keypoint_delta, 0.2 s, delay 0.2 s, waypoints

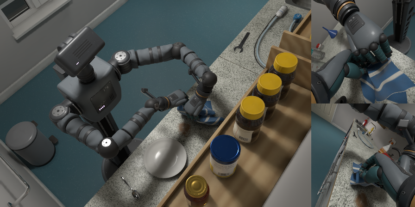R -30 1114 763, 24 95 20, 78 -31 55, 0, tips 16 41 123, 19 56 125, 5 53 125, -13 48 122, -28 50 109. L 25 1115 697, 11 99 10, 81 -15 57, 0, tips 15 -41 124, 22 -53 126, 2 -49 125, -12 -47 122, -28 -49 109. Camera 2136, -11 82 56, 99 14 0

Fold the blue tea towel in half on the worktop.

R476524482505498507504496506t504530484i500479490m500491495r500499500l500500500 L481521488495502496495501495t505466481i497523489m503508495r500499500l500500500
